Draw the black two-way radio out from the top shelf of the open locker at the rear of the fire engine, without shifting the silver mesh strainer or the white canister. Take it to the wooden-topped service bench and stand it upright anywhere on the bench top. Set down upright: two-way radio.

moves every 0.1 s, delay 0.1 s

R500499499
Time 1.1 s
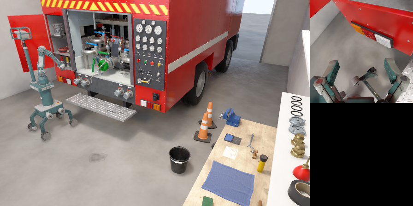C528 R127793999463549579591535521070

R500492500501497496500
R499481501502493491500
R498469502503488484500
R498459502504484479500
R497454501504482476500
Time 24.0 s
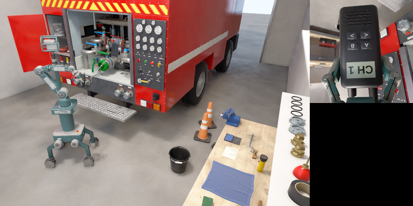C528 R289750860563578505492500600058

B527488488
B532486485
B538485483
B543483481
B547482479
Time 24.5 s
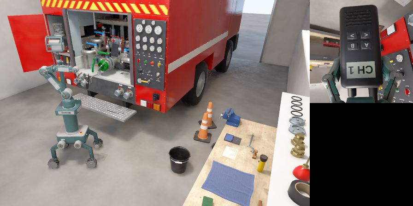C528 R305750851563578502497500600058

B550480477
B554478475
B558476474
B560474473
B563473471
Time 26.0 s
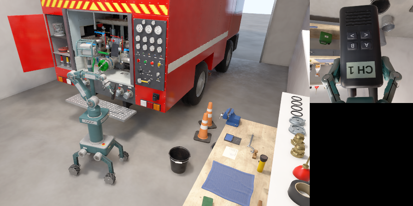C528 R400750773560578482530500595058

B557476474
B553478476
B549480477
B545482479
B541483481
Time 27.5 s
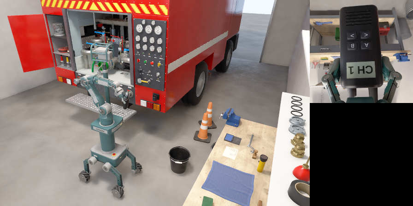C528 R436750724557578472544500590058

B523498500
B529497500
B535497500
B540497500
B545496500
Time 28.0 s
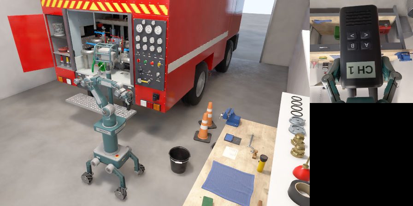C528 R447750718557578472544500590058

B549495500
B554495500
B558495500
B562495500
B565494500
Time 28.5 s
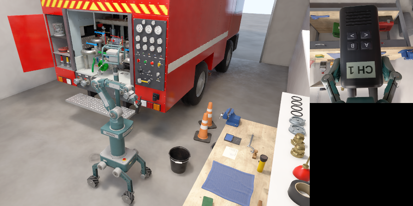C528 R474750702557578472544500590058

B567494500
B570494500
B571494500
B573494500
B573493500
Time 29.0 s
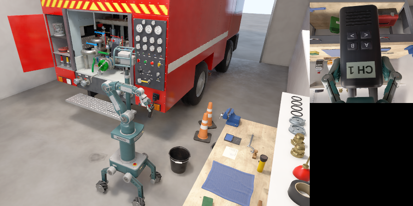C528 R506750683557578472544500590058

B573493500
B572493500
B572494500
B571494500
B569494500
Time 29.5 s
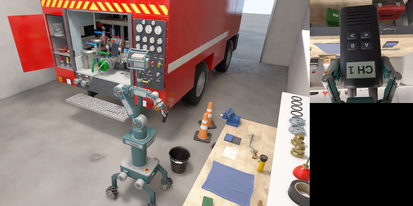C528 R540750662557578472544500590058

B566494500
B562495500
B559495500
B555495500
B551495500
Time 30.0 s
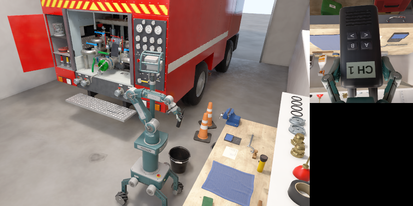C528 R570750644557578472544500590058

B546496500
B541496500
B536497500
B531497500
B525498500
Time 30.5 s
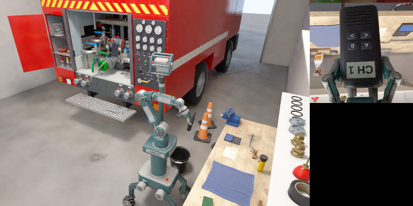C528 R590750632557578472544500590058

B519498500
B512499500
B506500500
hold
hold
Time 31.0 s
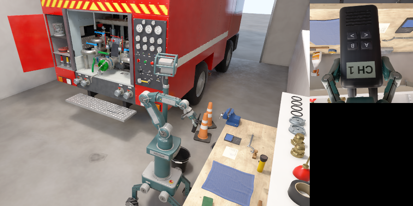C528 R596750628557578472544500590058

hold
hold
R510500494
R523502487
R535505481
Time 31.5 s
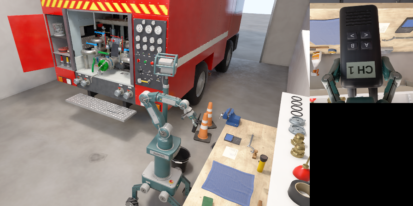C528 R599750627557578472544500590058

R543506477499500498500
R548507474499500497500
R548506474499500497500
R548506474498500497500
R549506474498500496500
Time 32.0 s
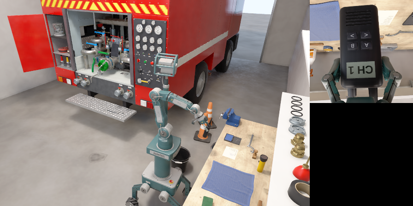C528 R621755616558576472544499590058

R549506474498500496500
R548506474498500497500
R548507474499501497500
R548507474499501496500
R548509474498500496500
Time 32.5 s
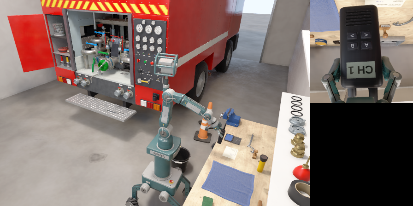C528 R648760602562572469545500590058

R547511475498500496500
R546514475498500496500
R545517476498500496500
R543522477499500496500
R540527479499500497500
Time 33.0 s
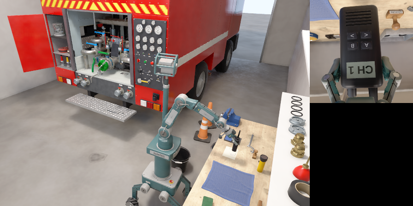C528 R676770587566567467545500589058

R535533481499500497500
R529537485
R520536489499501498500
R511530494
R504520498
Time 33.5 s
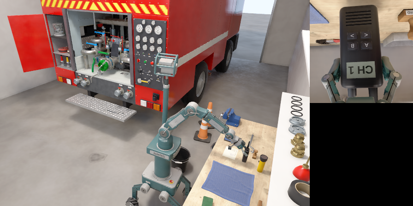C528 R691788579568565466545499589058

R501513499
R500509500
R499508500
R499504500
hold
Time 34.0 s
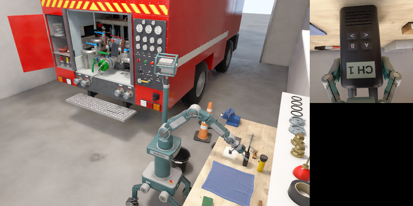C528 R693796578569564465545500589058

hold
R498501500
R498500500500500501512
R498499500
hold
hold
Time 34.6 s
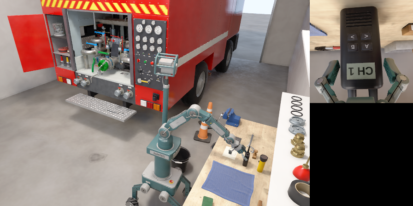C528 R693796578568564465545500589070

R498498500
R494494502
R488489505
R481483508
R476478511
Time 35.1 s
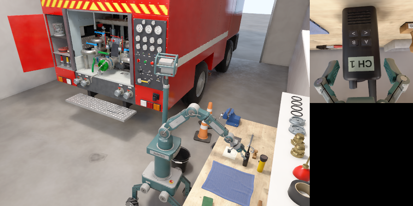C528 R690794579568564465545500589070

R470473514502500503500
R466471516503500506500
R465469517504500507500
R467471516504499506500
R473476513503499505500
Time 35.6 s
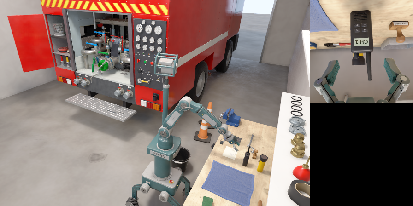C528 R674779588563570468545500589070

R480483509502500504500
R489490505
hold
R499499500500500501500
hold
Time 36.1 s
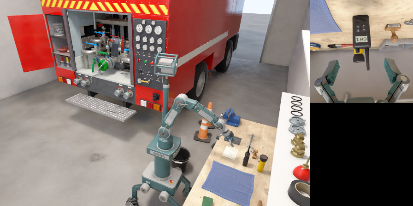C528 R667774591560574470545499589070

hold
hold
hold
R498497500
hold
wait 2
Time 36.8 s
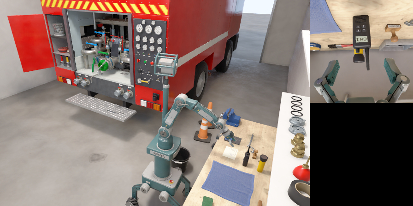C528 R667773591560574470545500589070

hold
hold
hold
hold
hold
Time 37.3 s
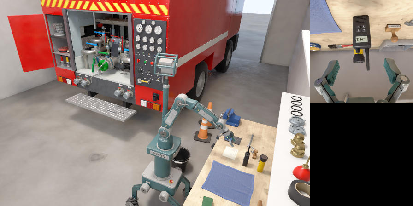C528 R667773591560574470545500589070

hold
hold
hold
hold
hold
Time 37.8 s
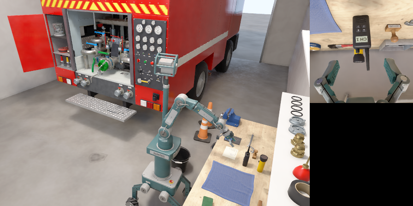C528 R667773591560574470545500589070

done
